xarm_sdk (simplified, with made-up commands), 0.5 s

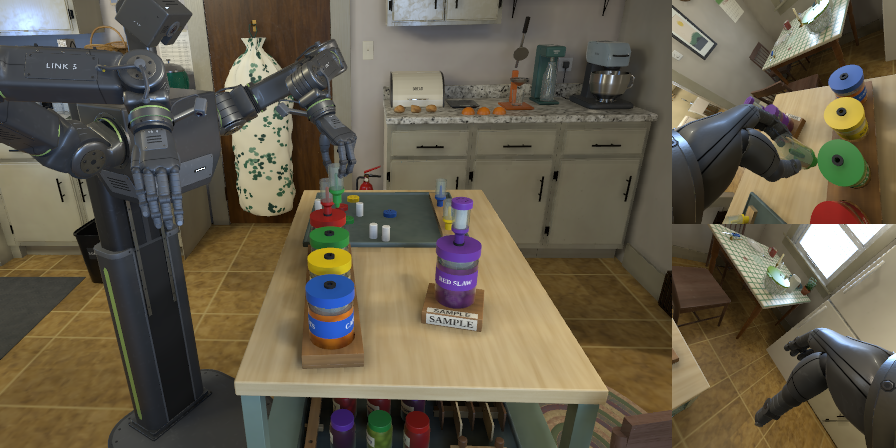R 478 -309 1185, 0 0 -100, 79 -62 0, 81, tips 13 -10 103, 18 89 104, 3 90 105, -11 90 102, -24 88 86. L 499 104 1135, 0 1 -100, -98 21 0, 27, tips 14 -19 104, 20 -58 105, 5 -58 105, -9 -36 47, -18 -35 43. Base. Camera 1059 -750 1447, -51 77 -39, 84 54 -2
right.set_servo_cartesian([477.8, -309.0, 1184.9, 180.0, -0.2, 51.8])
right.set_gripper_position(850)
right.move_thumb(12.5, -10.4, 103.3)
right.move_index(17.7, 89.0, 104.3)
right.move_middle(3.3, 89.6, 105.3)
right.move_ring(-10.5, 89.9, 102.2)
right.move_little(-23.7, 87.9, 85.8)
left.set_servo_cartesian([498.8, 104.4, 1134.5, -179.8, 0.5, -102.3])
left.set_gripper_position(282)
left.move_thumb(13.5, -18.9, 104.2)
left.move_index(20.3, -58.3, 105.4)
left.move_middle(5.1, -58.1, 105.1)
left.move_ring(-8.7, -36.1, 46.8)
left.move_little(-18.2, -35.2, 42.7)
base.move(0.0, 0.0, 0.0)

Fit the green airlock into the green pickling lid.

right.set_servo_cartesian([477.8, -308.8, 1184.7, 180.0, -0.2, 51.8])
left.set_servo_cartesian([493.4, 78.4, 1093.1, -179.7, -0.1, -105.7])
left.set_gripper_position(125)
left.move_thumb(15.7, -39.9, 98.2)
left.move_index(19.0, -48.9, 102.4)
left.move_middle(4.9, -48.5, 101.1)
left.move_ring(-8.8, -36.3, 46.4)
left.move_little(-17.9, -35.1, 42.8)
